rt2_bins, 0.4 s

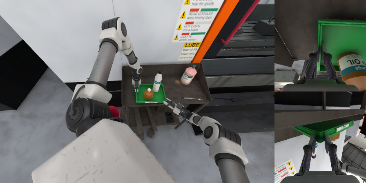R 560 194 48, -5 99 -12, -100 -5 0, 24. L 454 448 49, -13 -13 -98, 75 -66 -1, 3. Camera 108 60 747, 40 43 -81, 74 -67 0

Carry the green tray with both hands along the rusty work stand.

0 117 143 113 128 129 134 199 111 140 113 128 128 135 255
